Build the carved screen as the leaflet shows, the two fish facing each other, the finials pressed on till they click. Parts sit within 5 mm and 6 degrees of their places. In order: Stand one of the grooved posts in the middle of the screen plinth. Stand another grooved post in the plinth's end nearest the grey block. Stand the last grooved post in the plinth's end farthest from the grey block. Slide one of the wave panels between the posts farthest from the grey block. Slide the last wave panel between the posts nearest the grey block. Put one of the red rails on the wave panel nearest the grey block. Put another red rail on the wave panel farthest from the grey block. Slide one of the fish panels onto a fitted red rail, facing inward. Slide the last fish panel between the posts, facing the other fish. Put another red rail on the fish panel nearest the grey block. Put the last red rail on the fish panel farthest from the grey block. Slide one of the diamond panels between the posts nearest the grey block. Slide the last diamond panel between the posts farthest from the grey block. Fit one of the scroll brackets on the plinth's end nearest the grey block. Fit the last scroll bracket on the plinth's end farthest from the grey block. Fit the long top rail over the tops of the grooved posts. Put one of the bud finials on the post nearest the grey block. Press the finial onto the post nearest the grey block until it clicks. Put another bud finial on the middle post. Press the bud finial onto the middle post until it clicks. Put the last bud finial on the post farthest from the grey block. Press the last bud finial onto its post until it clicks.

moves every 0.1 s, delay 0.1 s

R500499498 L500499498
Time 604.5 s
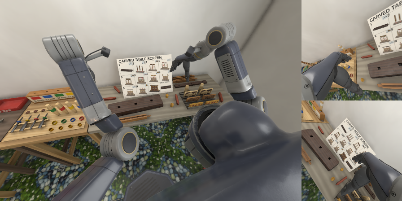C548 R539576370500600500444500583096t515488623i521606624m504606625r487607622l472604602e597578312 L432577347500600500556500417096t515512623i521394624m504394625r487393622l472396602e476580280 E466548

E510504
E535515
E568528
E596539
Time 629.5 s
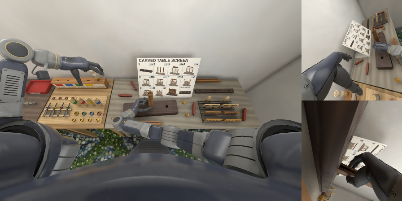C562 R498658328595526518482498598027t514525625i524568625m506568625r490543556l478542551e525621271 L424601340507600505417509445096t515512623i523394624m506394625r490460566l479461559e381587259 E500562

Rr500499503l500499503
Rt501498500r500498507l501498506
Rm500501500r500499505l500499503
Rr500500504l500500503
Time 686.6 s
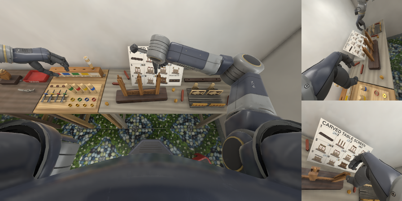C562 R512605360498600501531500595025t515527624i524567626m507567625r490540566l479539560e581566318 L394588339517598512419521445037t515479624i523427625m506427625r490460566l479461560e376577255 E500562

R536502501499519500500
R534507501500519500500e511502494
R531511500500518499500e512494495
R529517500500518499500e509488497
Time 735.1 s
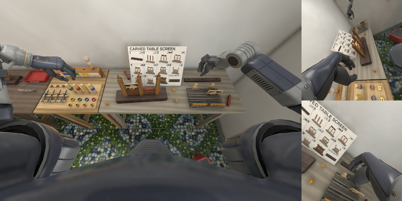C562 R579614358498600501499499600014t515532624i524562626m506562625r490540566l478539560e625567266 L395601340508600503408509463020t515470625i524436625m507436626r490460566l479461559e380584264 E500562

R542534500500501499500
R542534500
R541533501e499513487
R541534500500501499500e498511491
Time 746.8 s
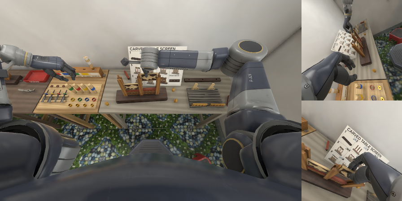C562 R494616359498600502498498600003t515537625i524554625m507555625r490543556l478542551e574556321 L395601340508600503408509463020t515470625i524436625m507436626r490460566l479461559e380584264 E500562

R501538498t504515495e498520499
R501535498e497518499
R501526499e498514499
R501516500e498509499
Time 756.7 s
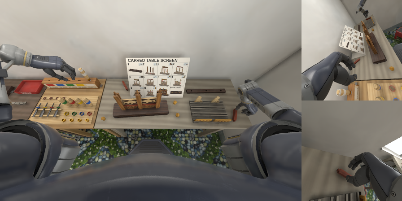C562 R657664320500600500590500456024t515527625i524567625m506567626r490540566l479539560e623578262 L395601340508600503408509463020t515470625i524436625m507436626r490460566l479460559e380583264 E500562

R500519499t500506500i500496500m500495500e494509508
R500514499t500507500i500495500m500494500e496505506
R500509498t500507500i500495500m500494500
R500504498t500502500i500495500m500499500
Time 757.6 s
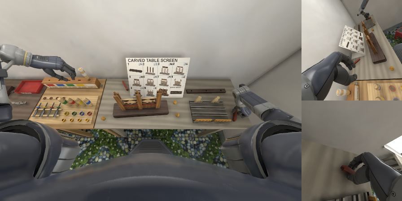C562 R657673320500600499590500456013t515533625i524562626m506562626r490540564l479540558e620583265 L395601340508600503408509463020t515470625i524436625m507436626r490460566l479460559e380583264 E500562

R499498499m500492497r500500497
R498488499r500500497l501501498
R496475498500499500500t501515495r500500497l500500498
R487465498500495501500e510479485
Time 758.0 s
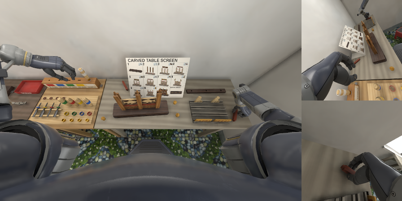C562 R657671320500600499590500456013t515534625i524562625m507562626r490540561l479540555e621582264 L395601340508600503408509463020t515470625i524436625m507436626r490460566l479461559e379583264 E500562

R476461498501490502500r500501497l500500498e511475481
R468461499501487503500e509477481
R463462502501486503500e507478486
R460463505501486503500r499501499l500501499e505479492
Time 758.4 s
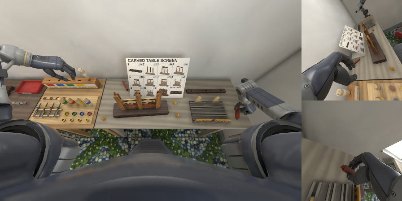C562 R647656320498600500595502468013t515534625i524562625m507562626r491541558l479540553e625573256 L395601340508600503408509463020t515470625i524436625m507436626r490460566l479461559e380583264 E500562

R458465507500485503500e504480495
R457467508500485502500e502484502
R456469508501485502500r500501499l500501499e501486505
R454471508501485503500e500487509
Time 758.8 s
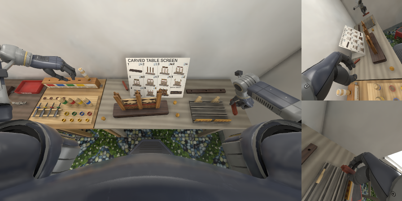C562 R627639323495600500600505492013t515534625i524562625m507562626r490542557l478541552e627562254 L395601340508600503408509463020t515470625i524436625m507436626r490460566l479461559e380583264 E500562

R453473509500485503500e500488513
R453474508500485502500e499488517
R452475507500485502500e498491519
R451476506500485502500e496492523
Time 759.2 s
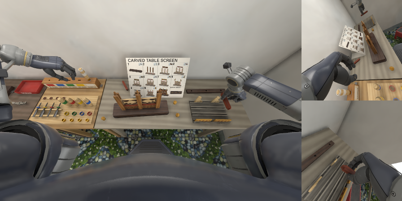C562 R606627327491600499599509515013t515534625i524562625m507562626r490542556l478542551e627557261 L395601340508600503408509463020t515470625i524436625m507436626r490460566l479460559e380583265 E500562

R450477505500485501500e495492527
R450478504501484501500e493493530
R449479502501484501500e491493531 Le500501501
R449479501500484501500e488493534 Le500501501
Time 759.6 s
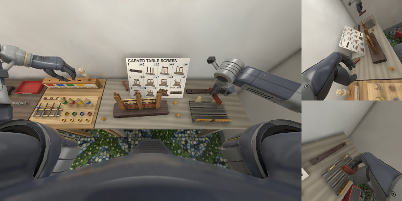C562 R587618330491600498593510535013t515534625i524562625m507562626r490542556l478542551e625555270 L395601340508600503408509463020t515470625i524436625m507436626r490460566l479461559e380584264 E500562

R449480500500483501500e485484535
R448482499500483501500e480475537
R448483497500483501500e476478537
R447484496501483500500e472476537
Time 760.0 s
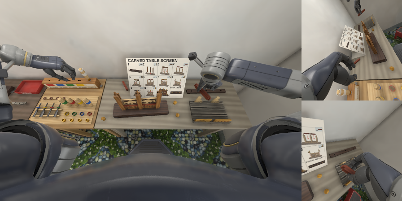C562 R564610330491599496581510557013t515534625i524562625m507562626r490542556l478542551e618548286 L395601340508600503408509463020t515470625i524436625m507436626r490460566l479460559e380583264 E500562

R448485495501482500500e468478535
R449486494501482500500e466487533
R450488493501481500500e466493530
R451490492501481500500e465496528
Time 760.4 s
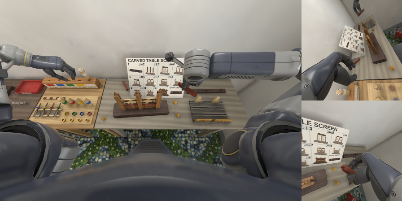C562 R538602328493600495561508579013t515534625i524562625m507562626r490542556l478542551e600538305 L395601340508600503408509463020t515470625i524436625m507436626r490460566l479461559e380583264 E500562

R453492493501481500500e464496524
R455494494502481499500e465495521
R457497494502481499500
R459500496502481499500
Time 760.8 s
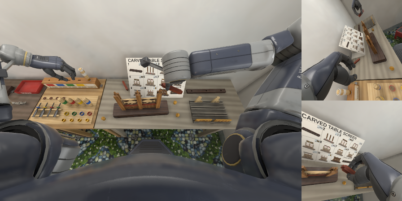C562 R517599325496600495535506593013t515534625i524562625m507562626r490542556l478542551e584536315 L395601340508600503408509463020t515470625i524436625m507436626r490460566l479460559e380583264 E500562

R461504498502481499500
R463508502503481499500e473502510
R467510505503482499500e478504508
R474510507503485500500e487514507
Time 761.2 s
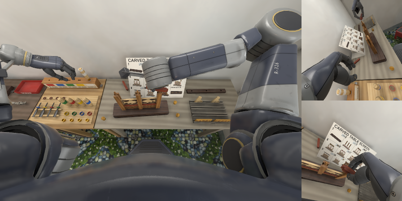C562 R500602326500600498507502600013t515534625i524562625m507562626r490542556l478542551e572538319 L395601340508600503408509463020t515470625i524436625m507436626r490460566l479461559e380583264 E500562

R482510506502490500500
R492506504501495500500
hold
hold
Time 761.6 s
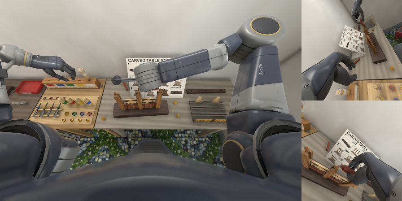C562 R493605328501600500494500600013t515534625i524562625m507562626r490542556l478542551e570542321 L395601340508600503408509463020t515470625i524436625m507436626r490460566l479460559e380583264 E500562

hold
hold
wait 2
R502499498
hold
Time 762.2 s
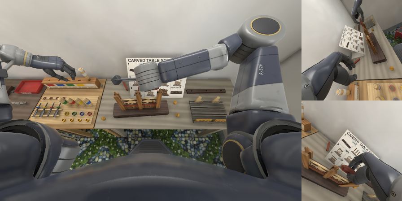C562 R493605328500600500494500600013t515534625i524562625m507562626r490542556l478542551e570542321 L395601340508600503408509463020t515470625i524436625m507436626r490460566l479461559e380583264 E500562

hold
hold
L517499484499495501500
L533498469499491502500
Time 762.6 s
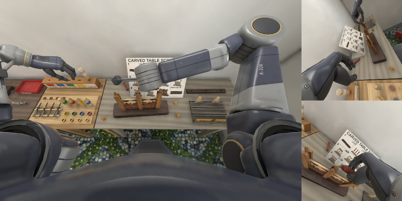C563 R493605328501600500494500600013t515534625i524562625m507562626r490542556l478542551e570542321 L397601337507600503409508460020t515470625i524436625m507436626r490460566l479461559e381585261 E500562

L540497462499489502500
R502499498 L540497462499489502500e508519468
L539498462498489502500e509516470
L539499463498489502500e510515472
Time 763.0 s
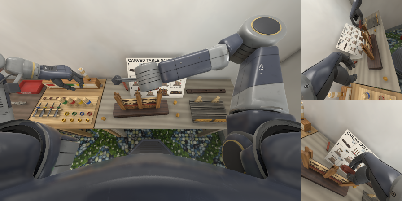C562 R493605328500600500494500600013t515534625i524562625m507562626r490542556l478542551e570542321 L412600324504600503415504447020t515470625i524436625m507436626r490460566l479460559e383593251 E500562

L539499464498489502500
L538498465498490501500
L531498471499492501500
L522499479499494501500
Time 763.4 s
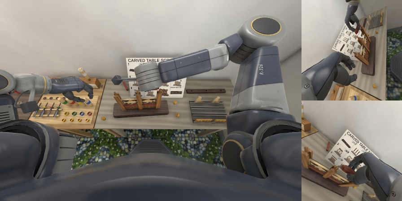C562 R493605329501600500494500600013t515534625i524562625m507562626r490542556l478542551e570542321 L429600307500600501426501433020t515470625i524436625m507436626r490460566l479461559e389600238 E500562

L512500488
hold
hold
L501499499500500500500
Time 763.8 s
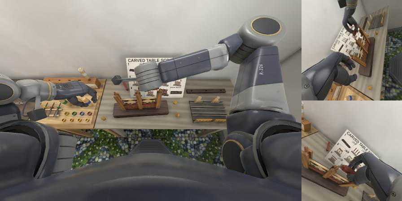C562 R493605329501600500494500600013t515534625i524562625m507562626r490542556l478542551e570542321 L432600304500600500428500431020t515470625i524436625m507436626r490460566l479460559e390601237 E500562

L501499499
hold
R501502499501499499500
R501506499
R501508499501499499500
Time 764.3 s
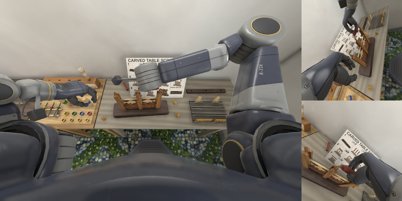C562 R493606329501600501493499600013t515534625i524562625m507562626r490542556l478542551e569542321 L432600305500600500428500431020t515470625i524436625m507436626r490460566l479460559e390601237 E500562

R501510499501499499500
R501513499
R502516499
R501515499
